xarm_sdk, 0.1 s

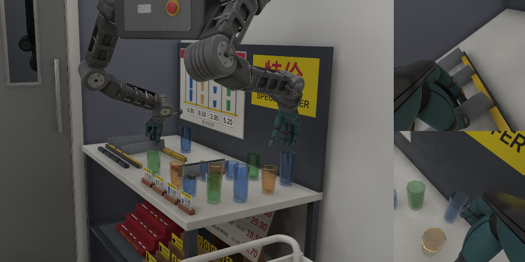R 195 -283 189, -13 20 -97, 99 -2 -14, 96, tips 15 -12 123, 21 106 124, 4 106 125, -13 107 122. L 419 412 51, 3 6 -100, -44 -89 -7, 14, tips 15 -32 125, 23 -61 126, 6 -61 125, -10 -40 66. Base. Camera -1128 -829 519, 82 54 -20, 55 -83 1
right.set_servo_cartesian([194.6, -283.4, 188.8, -171.8, -11.6, 87.3])
right.set_gripper_position(850)
right.move_thumb(15.0, -12.0, 123.1)
right.move_index(21.1, 105.7, 124.2)
right.move_middle(4.0, 106.3, 125.3)
right.move_ring(-12.5, 106.7, 121.6)
left.set_servo_cartesian([419.1, 412.5, 51.0, -176.1, 0.1, -26.3])
left.set_gripper_position(122)
left.move_thumb(14.9, -32.3, 124.7)
left.move_index(23.1, -61.0, 125.7)
left.move_middle(6.3, -61.2, 125.4)
left.move_ring(-9.8, -40.2, 65.6)
base.move(0.0, 0.0, 0.0)

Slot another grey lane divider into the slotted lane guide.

right.set_servo_cartesian([194.8, -283.4, 188.9, -171.8, -11.6, 87.3])
left.set_servo_cartesian([419.0, 412.6, 50.4, -176.1, 0.0, -26.3])
left.set_gripper_position(56)
left.move_thumb(14.8, -38.3, 124.7)
left.move_index(24.1, -54.9, 125.7)
left.move_middle(6.3, -56.2, 125.4)
left.move_ring(-9.8, -40.4, 65.2)
base.move(0.0, -0.1, 0.0)
